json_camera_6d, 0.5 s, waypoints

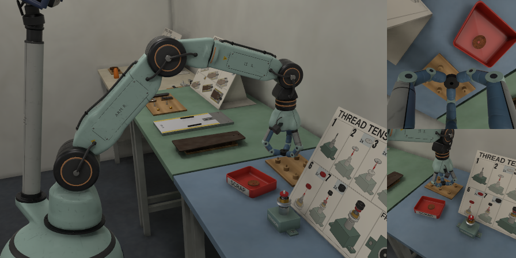R 274 77 1342, 4 93 36, -56 -28 78, 22, tips 0 -20 131, 16 9 132, -17 9 132. Base. Camera 661, -5 -93 -36
{"arm": {"position": [0.274, 0.077, 1.342], "rotation": [-0.831, 0.235, -0.505, -0.555, -0.278, 0.784], "gripper": 0.022, "thumb": [0.000, -0.020, 0.131], "index": [0.016, 0.009, 0.132], "middle": [-0.017, 0.009, 0.132]}, "base": [0.000, 0.000, 0.000]}

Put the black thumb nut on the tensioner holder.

{"arm": {"position": [0.223, 0.086, 1.271], "rotation": [-0.837, 0.223, -0.499, -0.546, -0.281, 0.789], "gripper": 0.008, "thumb": [0.000, -0.017, 0.130], "index": [0.009, 0.005, 0.127], "middle": [-0.010, 0.005, 0.128]}, "base": [0.000, 0.000, 0.000]}
